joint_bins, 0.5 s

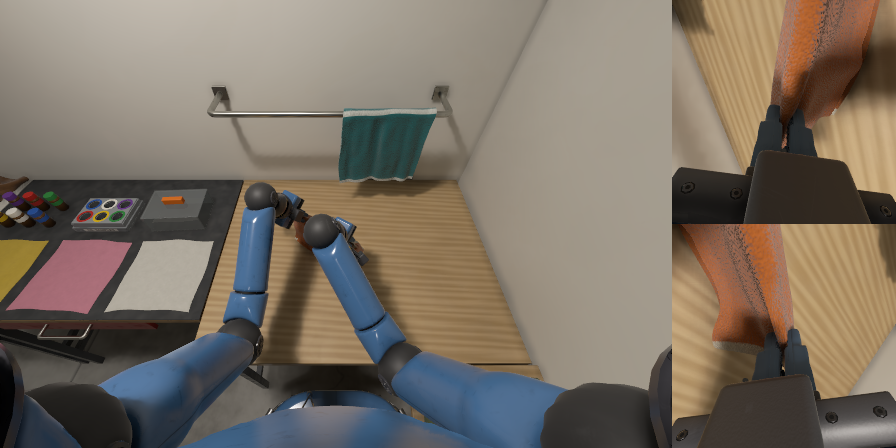R joints -34 18 103 -32 -105 -35, 544 -36 775, 46 -30 -84, 70 -46 55, 8. L joints -5 21 98 15 -90 -115, 640 109 773, 45 -30 -84, -70 47 -54, 10. Torso joints 657. Base. Head 0 52. Camera 105 0 1416, 62 0 -79, 0 -100 0

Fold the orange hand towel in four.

145 139 119 164 111 123 12 120 149 102 109 102 133 14 128 128 128 128 128 128
